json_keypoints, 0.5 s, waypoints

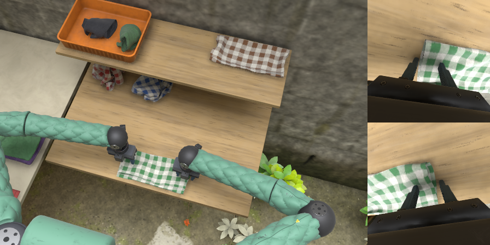R 591 -156 19, 0 7 -100, 1 -100 -7, 52. L 588 108 18, -1 -7 -100, 1 -100 7, 51. Base. Camera -19 -317 1705, 45 12 -89, 28 -96 1
{"right": {"points": [591.0, -164.8, 138.2, 590.9, -120.4, 21.1, 591.4, -192.1, 16.0]}, "left": {"points": [589.1, 116.3, 138.2, 588.7, 72.8, 20.9, 588.2, 143.1, 16.0]}, "base": [0.0, 0.0, 0.000]}

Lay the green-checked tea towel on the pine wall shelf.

{"right": {"points": [591.1, -164.0, 134.0, 591.0, -119.6, 16.8, 591.4, -191.3, 11.7]}, "left": {"points": [589.1, 116.0, 134.2, 588.8, 72.4, 17.0, 588.3, 142.8, 12.1]}}
